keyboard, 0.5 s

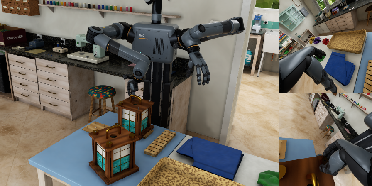R -25 624 1522, 0 100 -2, -29 2 96, 30, tips 17 24 123, 26 70 124, 6 70 124, -13 40 64. L 301 434 1311, -1 100 0, -43 -1 90, 96, tips 17 13 122, 29 -106 123, 6 -107 125, -18 -107 121. Base. Camera 824, 1 37 93, 100 -3 0

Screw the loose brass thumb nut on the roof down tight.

R> i1 q47 x12 thumb 0 5 0 index 0 -3 0 middle 0 -5 0 ring 0 1 2
